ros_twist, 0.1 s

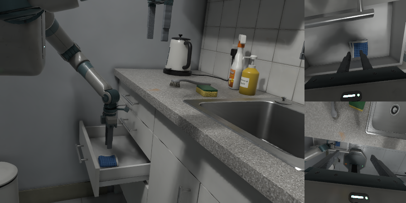R 517 69 1142, 0 0 -100, 0 -100 0, 128. L 426 375 569, 0 0 -100, 0 -100 0, 35. Camera 137 -838 1168, 38 89 -27, 93 -37 9

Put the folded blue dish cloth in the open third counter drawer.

right_twist: {linear: {x: 0.000, y: 0.000, z: 0.000}, angular: {x: 0.00, y: 0.00, z: 0.00}}
right_gripper: {position: 0.128}
left_twist: {linear: {x: 0.047, y: 0.036, z: -0.124}, angular: {x: 0.00, y: 0.00, z: -0.05}}
left_gripper: {position: 0.025}
